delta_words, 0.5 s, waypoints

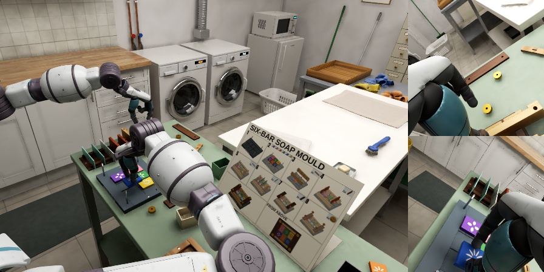R -239 638 765, 1 100 0, -65 0 76, 9, tips 21 37 153, 24 77 155, 9 56 79. L -262 594 1124, 0 100 0, -75 0 -66, 26, tips 21 -26 153, 22 -90 155, 9 -54 93. Base. Camera 728, 2 52 86, 100 -4 0

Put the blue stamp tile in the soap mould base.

R left 7 down 16 near 4 tipaway 0 close 9t501509497i500491498m500500500 L right 0 tipright 1 close 1t500499500i500501500m500500499 B500500500
